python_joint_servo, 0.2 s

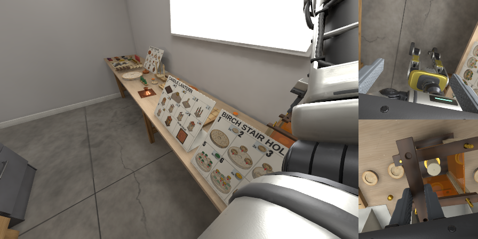R joints 144 38 100 84 39 60 -13, 164 -671 1077, 7 0 -100, -100 0 -7, 21. L joints 157 31 -107 83 146 -115 57, 305 152 1414, 0 0 -100, 0 -100 0, 110. Torso joints 488. Base. Head -35 40. Camera 110 -49 1371, 63 -44 -64, -57 -82 0
right.servo_j([2.515, 0.657, 1.752, 1.463, 0.685, 1.042, -0.223])
right.gripper.move(0.021)
left.servo_j([2.748, 0.536, -1.871, 1.454, 2.548, -2.014, 0.992])
left.gripper.move(0.110)
torso.move(0.488)
base.move(0.000, 0.000, 0.000)
head.move(-0.609, 0.696)

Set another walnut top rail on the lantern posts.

right.servo_j([2.479, 0.635, 1.804, 1.488, 0.704, 1.012, -0.192])
right.gripper.move(0.000)
